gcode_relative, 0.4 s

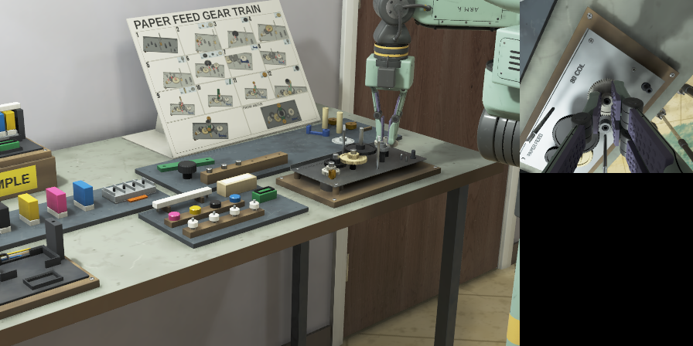R 561 -61 78, 0 0 -100, -84 -54 0, 11. Base. Camera -505 1156 570, 72 -61 -34, -64 -77 1

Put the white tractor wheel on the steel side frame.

G91 G1 X0.0 Y0.0 Z0.0 A0.0 B0.0 C0.0 S24.8
